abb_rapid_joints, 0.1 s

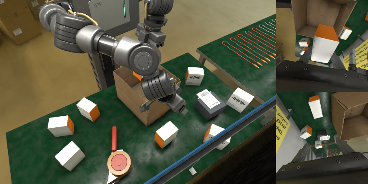R joints 110 6 -121 50 -49 54 -119, 685 -52 334, -2 50 -86, -100 -5 0, 90. L joints 121 6 -93 94 -69 28 103, 479 -45 407, 2 -28 -96, 100 10 0, 59. Torso joints 766. Base. Camera 909 -367 875, -51 34 -79, 57 82 -2
T_ROB_R: MoveAbsJ [109.7,5.9,-121.1,49.9,-48.9,53.5,-119.0], vmax, fine, tool0;
T_ROB_R: g_MoveTo 89.9;
T_ROB_L: MoveAbsJ [120.6,5.8,-93.0,94.4,-69.4,28.1,103.0], vmax, fine, tool0;
T_ROB_L: g_MoveTo 58.8;
Set_torso [765.6];
Set_base [0.0,0.0,0.0];

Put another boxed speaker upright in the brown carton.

T_ROB_R: MoveAbsJ [110.0,5.8,-121.4,49.7,-48.8,53.9,-118.8], vmax, fine, tool0;
T_ROB_L: MoveAbsJ [120.9,5.8,-92.9,94.0,-69.7,28.5,102.7], vmax, fine, tool0;
T_ROB_L: g_MoveTo 56.3;
Set_torso [741.0];
